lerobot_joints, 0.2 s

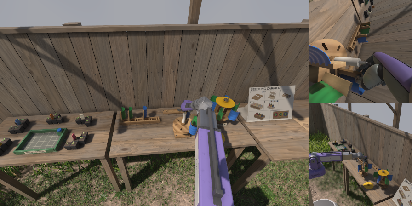R joints 22 90 104 36 -58 -109, 731 -188 204, 49 -34 -80, 47 88 -9, 4, tips 15 39 121, 23 59 122, 6 56 122, -8 29 64, -17 31 56. Torso joints 704. Base. Camera 41 157 875, 77 -12 -63, -15 -99 0
{"j1.pos": 22.4, "j2.pos": 90.0, "j3.pos": 103.8, "j4.pos": 35.5, "j5.pos": -58.0, "j6.pos": -108.7, "grip.pos": 4, "thumb_x.pos": 15.3, "thumb_y.pos": 38.7, "thumb_z.pos": 121.4, "index_x.pos": 23.0, "index_y.pos": 58.5, "index_z.pos": 122.0, "middle_x.pos": 6.2, "middle_y.pos": 56.2, "middle_z.pos": 122.0, "ring_x.pos": -7.9, "ring_y.pos": 28.7, "ring_z.pos": 64.3, "little_x.pos": -16.9, "little_y.pos": 31.3, "little_z.pos": 56.4, "t1.pos": 703.6, "forward.pos": 0.0, "left.pos": 0.0, "turn_left.pos": 0.0}

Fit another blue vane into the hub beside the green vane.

{"j1.pos": 22.0, "j2.pos": 90.1, "j3.pos": 99.8, "j4.pos": 34.0, "j5.pos": -56.6, "j6.pos": -106.2, "grip.pos": 0, "thumb_x.pos": 17.8, "thumb_y.pos": 50.7, "thumb_z.pos": 116.5, "index_x.pos": 22.1, "index_y.pos": 52.5, "index_z.pos": 120.3, "middle_x.pos": 5.8, "middle_y.pos": 49.4, "middle_z.pos": 119.1, "ring_x.pos": -8.6, "ring_y.pos": 29.1, "ring_z.pos": 63.7, "little_x.pos": -16.3, "little_y.pos": 31.3, "little_z.pos": 57.1, "t1.pos": 703.6, "forward.pos": 0.1, "left.pos": -0.2, "turn_left.pos": 0.0}
